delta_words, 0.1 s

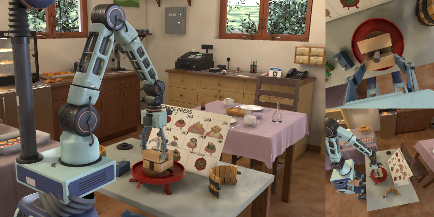R -34 526 1409, -1 100 -2, 80 -1 -60, 93. Base. Camera 674, 0 23 97, 100 -1 0

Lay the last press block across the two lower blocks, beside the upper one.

R right 2 down 3 away 1 tipaway 0 close 13 B500500500
